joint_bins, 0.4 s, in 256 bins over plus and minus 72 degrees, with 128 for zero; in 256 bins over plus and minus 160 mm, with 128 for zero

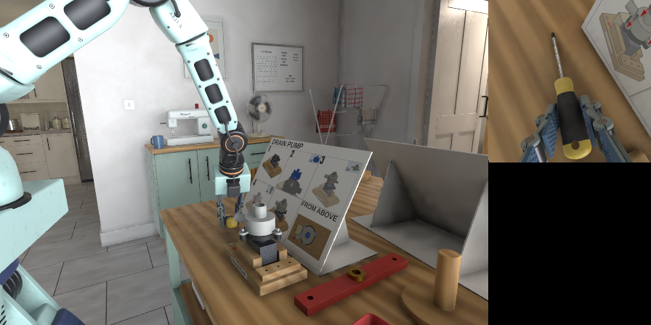R joints 1 50 23 106 16 21 90, 485 253 50, 0 40 -92, 100 -2 -1, 31. Torso joints 369. Base. Camera 362 -501 374, 22 95 -20, 97 -23 -4

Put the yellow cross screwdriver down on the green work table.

128 133 127 127 128 126 126 51 128 128 128 128
